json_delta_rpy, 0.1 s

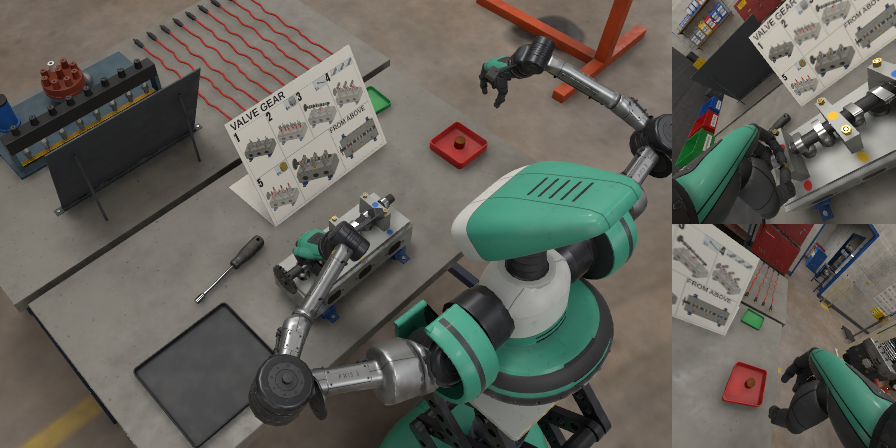R 472 -398 251, 0 0 -100, 97 -25 0, 23, tips 15 21 125, 15 73 125, 6 44 74, -10 40 66, -21 39 59. L 418 197 153, -1 0 -100, -99 -11 1, 0, tips 18 -35 106, 20 -55 108, 7 -45 63, -10 -42 56, -22 -42 51. Base. Camera -263 698 1404, 47 -38 -80, -65 -76 -2

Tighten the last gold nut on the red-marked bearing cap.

{"left": {"position": {"x": 0.5, "y": -0.6, "z": -0.1}, "rotation": {"roll": 0.2, "pitch": -0.2, "yaw": -11.2}}}
